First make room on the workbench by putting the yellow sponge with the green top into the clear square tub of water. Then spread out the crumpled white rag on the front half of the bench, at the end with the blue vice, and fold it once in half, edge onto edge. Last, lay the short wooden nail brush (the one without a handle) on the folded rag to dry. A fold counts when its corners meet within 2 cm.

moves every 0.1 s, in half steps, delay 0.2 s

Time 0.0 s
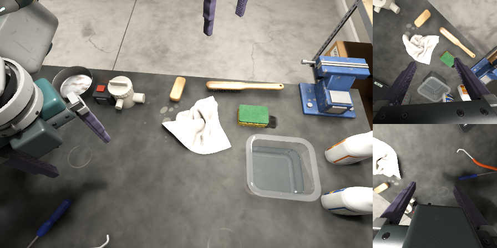C564 R459582275500600500422500437080e406533261 L522576345500600500578500562080e502539391

hold
R500504500 L500504500
R500516500e500516500 L500516500e500516500
R500534500e500534500 L500534500e500534500
R500548500e500546500 L500548500e500544502
R500554500e500550500 L500554500e498546504
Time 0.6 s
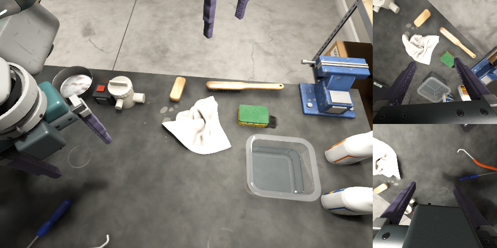C564 R459584275500600500422500437080e406534261 L522578344500600500578500562080e502540391

R500548500e500548500 L500548500e500546502
R500546500e500546500 L500546500e500546500
R500546500e500544500 L500546500e500546500
R500546500e500546500 L500546500e500546500
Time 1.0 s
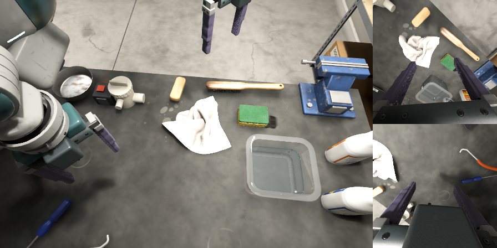C564 R459595275500600500422500438080e406545261 L522589344500600500578500562080e502549392

R500540500e500544500 L500540500e500544500
R500530500e500536500 L500530500e502542496
R500516500e500520500 L500516500e502526496
hold
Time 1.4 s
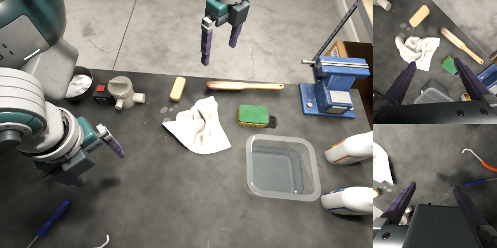C564 R459604275500600500422500437080e406555261 L522598345500600500578500562080e502559392

hold
hold
hold
E500499
E496486
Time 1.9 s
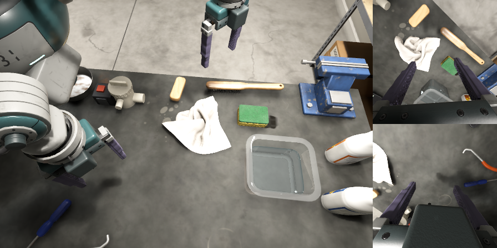C564 R459605275500600500422500437080e406557261 L522599344500600500578500562080e502562391

E489463
E482440
E481434
E485450
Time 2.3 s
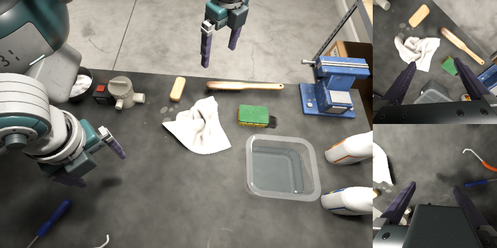C564 R459605275500600500422500437080e406557261 L522599344500600500578500562080e502562391

hold
hold
hold
hold
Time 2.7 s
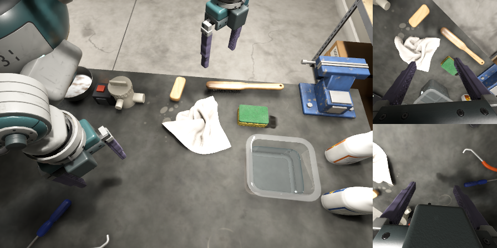C564 R459605275500600500422500437080e406557261 L522599344500600500578500562080e502562391

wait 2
L509516495497492494500
L521536490492482487500
L532556482488472479500
L542570477485464473500
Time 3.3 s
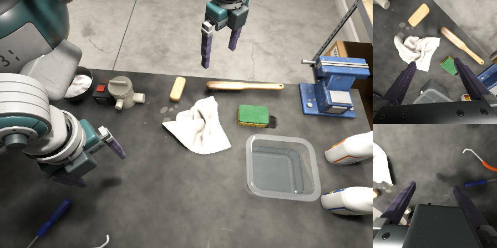C564 R459605275500600500422500437080e406557261 L522601344501600499577499564080e502562392

L547580475483458470500
L549582474482456468500
L549582474482458468500
L549582474480458468500
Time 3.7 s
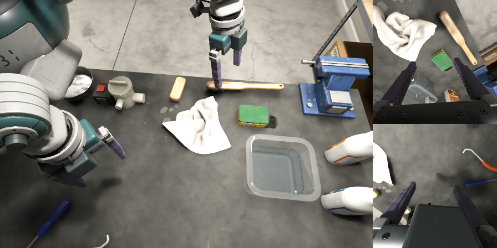C564 R459605275500600500422500437080e406557261 L531615340520598493558494582080e500564396

L548580477480458468500
L544572479483460472500
L534558484487468477500
L525540489492478483500
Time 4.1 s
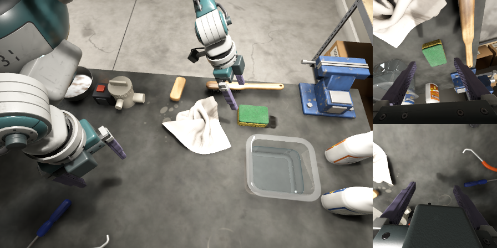C564 R459605275500600500422500437080e406557261 L541632335544589491529496596080e500571393

L513520494495488489500
hold
L500500500
hold
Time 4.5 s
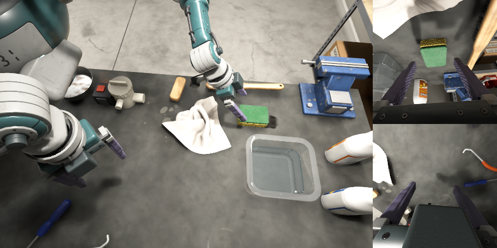C564 R459605275500600500422500437080e406557261 L546641332557582494511500599080e499579389

L502504500
L512518501
L522534498
L532546496
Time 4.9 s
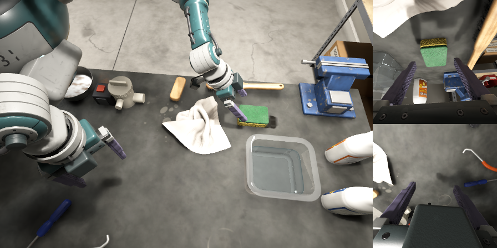C564 R459605275500600500422500437080e406557261 L547642332557582493511500599080e499579389

L536554496
L532548496
L524536497500500500500
L514520498
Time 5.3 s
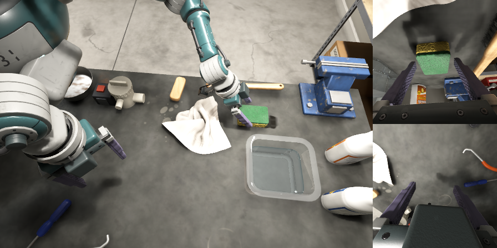C564 R459605275500600500422500437080e406557261 L554652332557582494511500599080e499584384

hold
hold
L500500500500500500467
hold
hold
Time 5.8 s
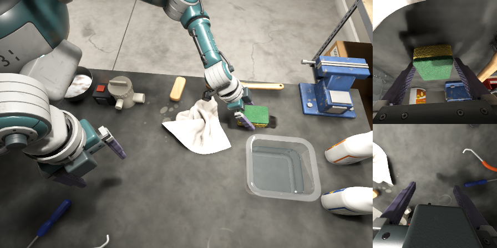C564 R459605275500600500422500437080e406557261 L556656331557582494511500599080e498586381

hold
hold
hold
L500500500
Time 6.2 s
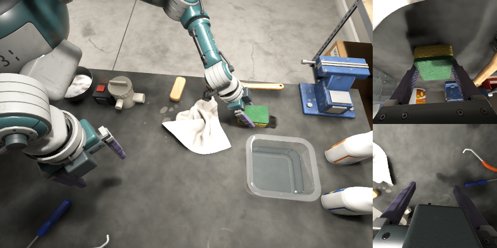C564 R459605275500600500422500437080e406557261 L556656331557582494511500599058e498586381

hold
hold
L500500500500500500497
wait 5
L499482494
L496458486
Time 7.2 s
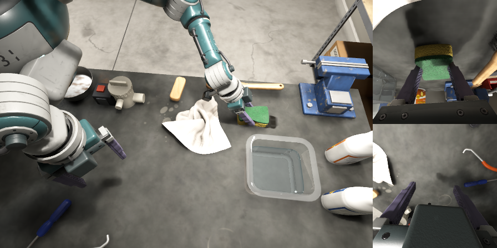C564 R459605275500600500422500437080e406557261 L556655331557582494511500599049e498586381

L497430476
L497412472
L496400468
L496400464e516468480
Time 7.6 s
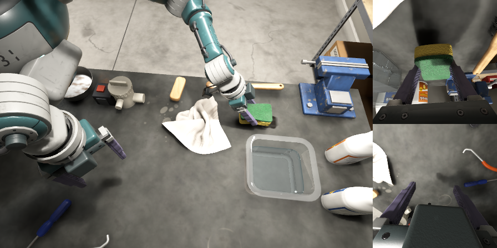C564 R459605275500600500422500437080e406557261 L555645328557582494511500599057e499584381

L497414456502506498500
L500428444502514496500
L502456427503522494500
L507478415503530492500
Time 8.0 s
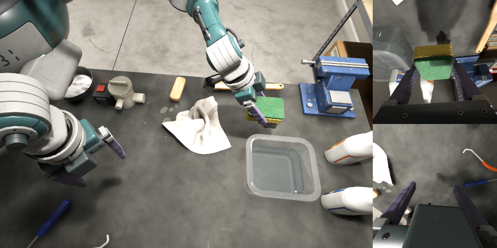C564 R459605275500600500422500437080e406557261 L555625319558581492514499599064e502578378

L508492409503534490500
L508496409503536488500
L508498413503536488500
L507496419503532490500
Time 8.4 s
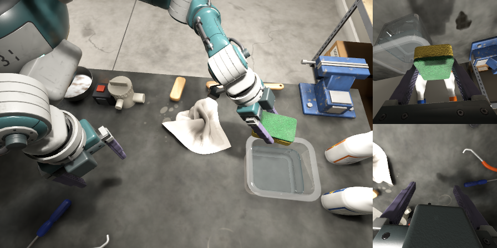C564 R459605275500600500422500437080e406557261 L556621302560578482535495594059e503578366

L505498435503526492500
L503498453501518494500
L503498475500510496500
hold
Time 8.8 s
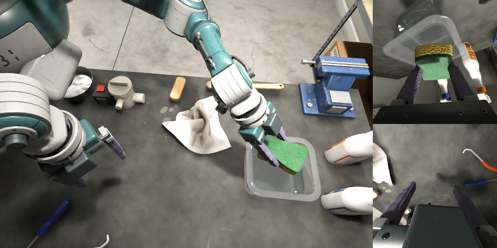C564 R459605275500600500422500437080e406557261 L557620286560575471553490584049e501578356

hold
hold
L502516500
L504532498
L506548495
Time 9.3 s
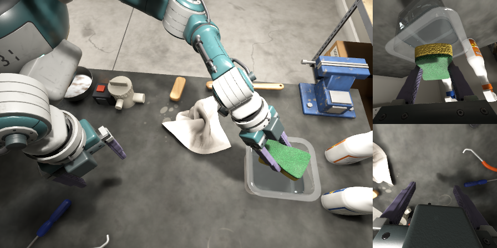C564 R459605275500600500422500437080e406557261 L558620284560574469556490582049e500578354

L508556495
L508560497
L508556497
L508548497
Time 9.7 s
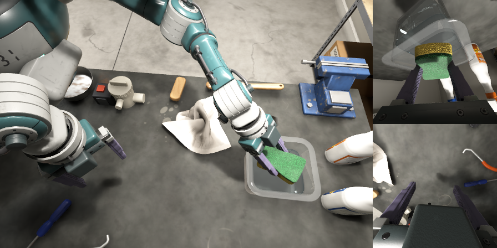C564 R459605275500600500422500437080e406557261 L559629283560574469555490583049e498581351

L506534497
L504518498
hold
hold
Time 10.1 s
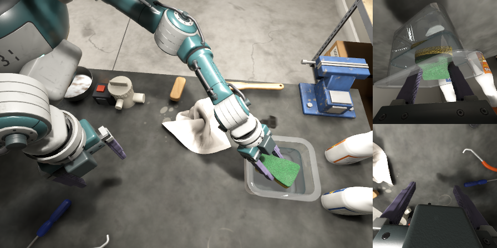C564 R459605275500600500422500437080e406557261 L560639283560574469556490583049e495584347

hold
hold
L500498500500500500517
hold
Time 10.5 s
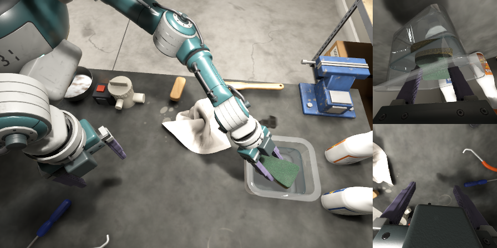C564 R459605275500600500422500437080e406557261 L561640283560574469555490583049e495584347

L500500500
hold
hold
hold
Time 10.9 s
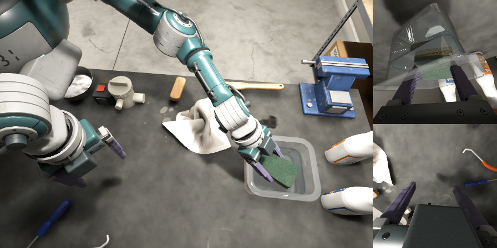C564 R459605275500600500422500437080e406557261 L561640283560574469555490583060e495584347

L494500499
L486486502
L479468506
L470446515e525486547
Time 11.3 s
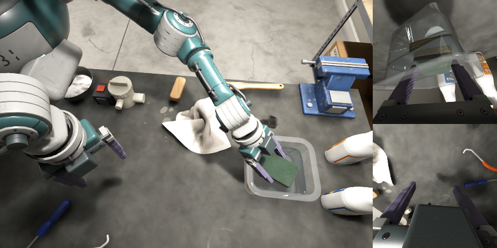C564 R459605275500600500422500437080e406557261 L561639283560574469555490583065e495584347

L466432520
L470440517
L479458512
L489478505
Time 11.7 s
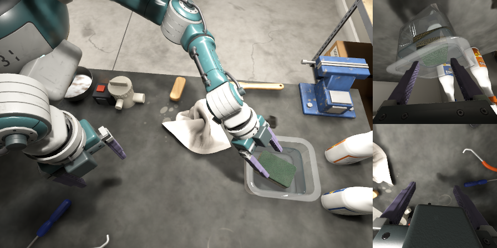C564 R459605275500600500422500437080e406557261 L555629285560574469555490583066e500582356

hold
L500498500
hold
L498500504502502502494
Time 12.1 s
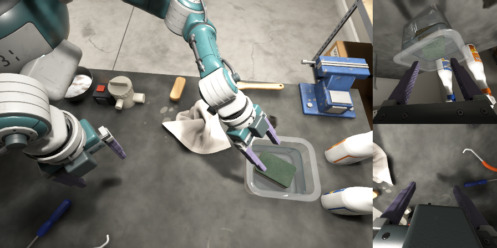C564 R459605275500600500422500438080e406557261 L552623287560574469555490583066e501580359

L488496517504508504500
L472490535509516505500
L454488557515526508500
L440490573521534512500
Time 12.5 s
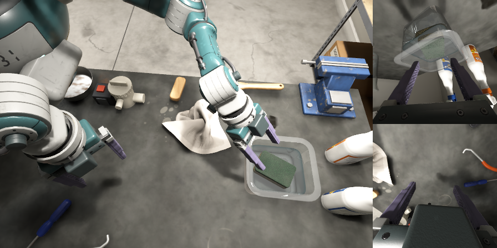C564 R459605275500600500422500437080e406557261 L551623288558575469558489581066e501580361

L429500584526540513500
L425512587526542513500
L425526589526542513500
L427534587526540515500
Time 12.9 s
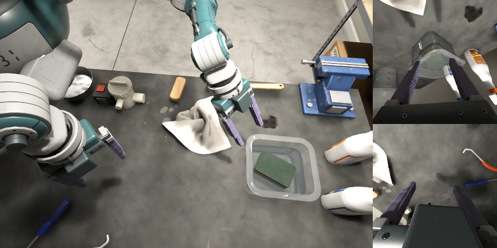C564 R459605275500600500422500437080e406557261 L539621303546583468575484564060e503575377

L425542587526540515500
L425544587526542515500
L427546587526542515500
L429546586524540513500
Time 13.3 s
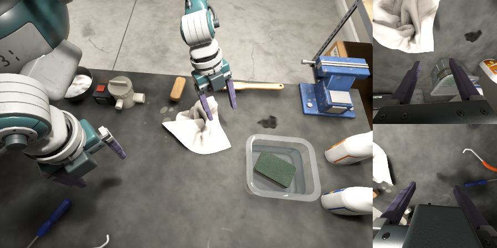C564 R459605275500600500422500437080e406557261 L524627321529592472592482536060e501569393

L429546584524540513500
L429544586526540515500
L433542584526540513500
L436538580523538511500
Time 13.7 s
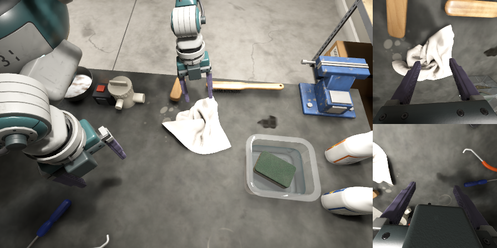C564 R459605275500600500422500437080e406557261 L509636339513598483599488504060e497562402

L449530562517528510500
L465522546513520509500
L483510524507510505500
L493504507502504502500
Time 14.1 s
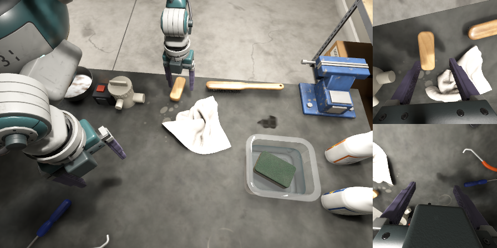C564 R459605275500600500422500437080e406557261 L496644355502600497597497477060e494558406

hold
hold
hold
L502512500
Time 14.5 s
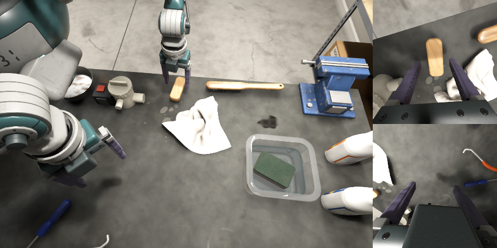C564 R459605275500600500422500437080e406557261 L493646358500600500596500472060e494557406

L502526500
L500536500
L500538502
L500536502
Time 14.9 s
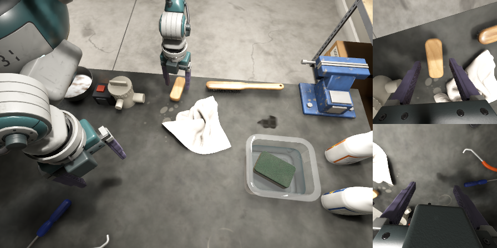C564 R459605275500600500422500437080e406557261 L494649358500600500596500472060e495559405

L500528502
L500516500
hold
hold
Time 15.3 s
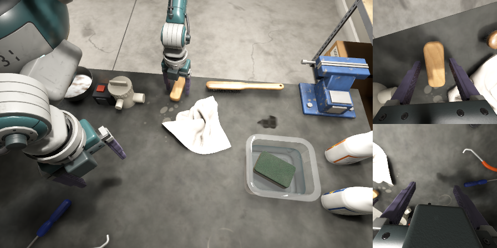C564 R459605275500600500422500437080e406557261 L494656358500600500596500472060e496563404

L500500500500500500460
L500500500500500500460
L500500500500500500460
L500500500500500500460
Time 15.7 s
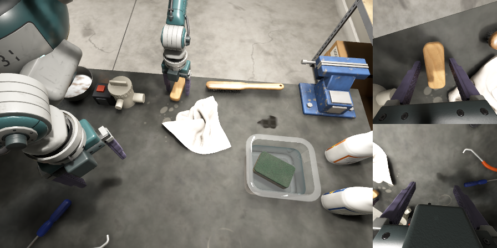C564 R459605275500600500422500437080e406557261 L494657358500600500596500472060e496564403

L500500500500500500460
L500500500500500500461
hold
hold
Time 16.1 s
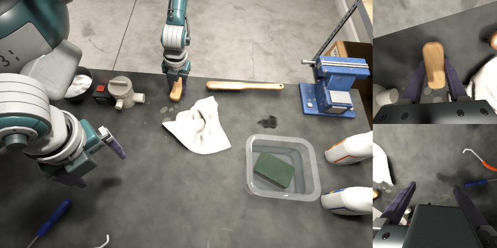C564 R459605275500600500422500437080e406557261 L494657358500600500596500472036e496564403

hold
hold
L499486506500502500500
L499476512500506500500
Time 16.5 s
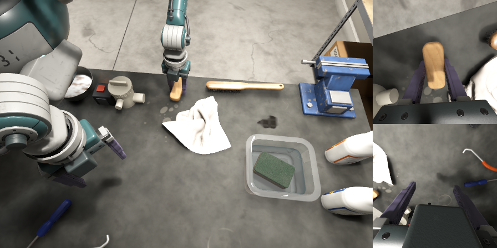C564 R459605275500600500422500437080e406557261 L493657358500600500596500472035e496564403

L501480512500518500500
L499490508500528500500
L499496506500534500500
L499500506500536500500
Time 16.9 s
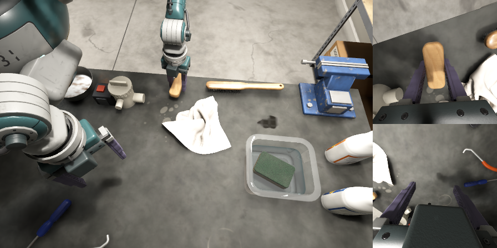C564 R459605275500600500422500437080e406557261 L493653360500600500594500466035e495560405

L500502504500538500500
L500500504500538500500
L501500506500536500500
L499500506500536500500
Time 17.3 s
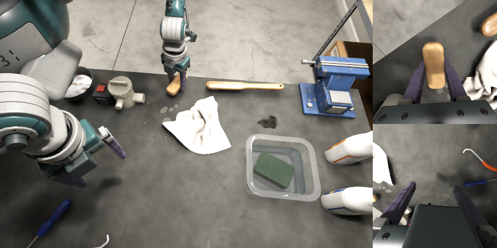C564 R459605275500600500422500437080e406557261 L493653361500600500582500443035e494559405

L499500506500538500500
L500500504500538500500
L500500504500538500500
L498500504500536500500
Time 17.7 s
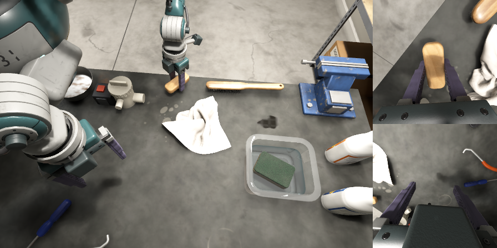C564 R459605275500600500422500437080e406557261 L493653362500600500564500423035e494558406

L499500506500536500500
L501500506500538500500
L501500506500538500500
L498500504500536500500
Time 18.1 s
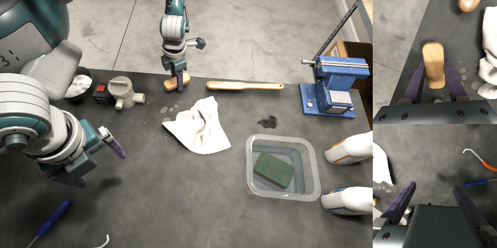C564 R459605275500600500422500437080e406557261 L493653363500600500540500408035e494557406

L498500504500536500500
L500500504500536500500
L501502506500536500500
L499504506500532500500
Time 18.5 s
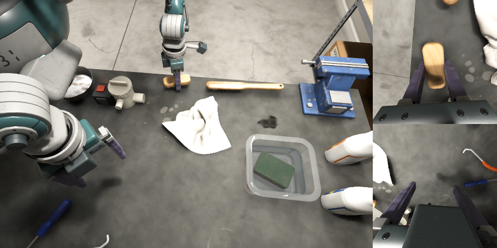C564 R459605275500600500422500437080e406557261 L493653364500600500514500401035e494557406

L499512510500522500500
L499518512500512500500
L499514510
hold
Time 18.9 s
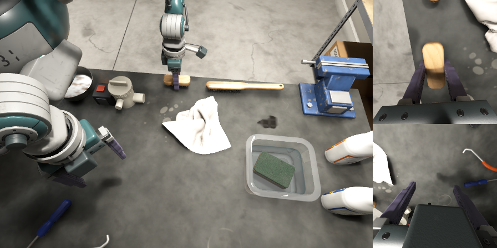C564 R459605275500600500422500437080e406557261 L493654366500600500491500400035e494556406

hold
hold
L500500498500500500521
hold
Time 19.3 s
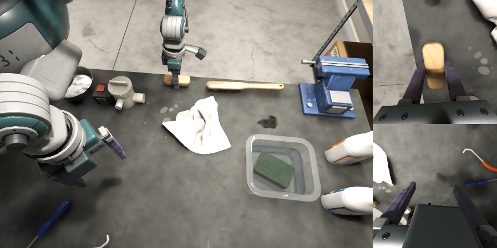C564 R459605275500600500422500437080e406557261 L493656367500600500489500401035e494557406

hold
hold
hold
hold
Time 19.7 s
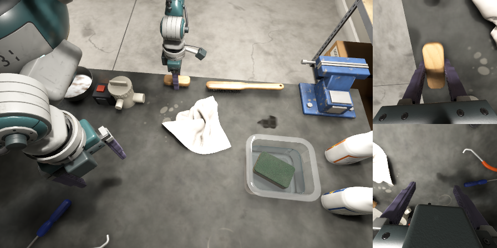C564 R459605275500600500422500437080e406557261 L493656367500600500489500401039e494557406

hold
hold
L500494500
L500482500
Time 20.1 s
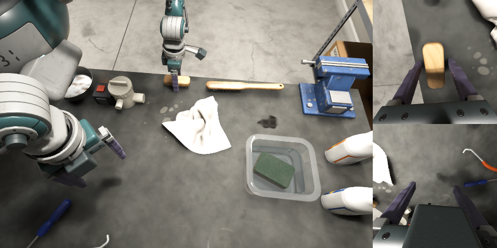C564 R459605275500600500422500437080e406557261 L493656367500600500489500401056e494557406

L500468500
L500456502
L500456502
L500466500
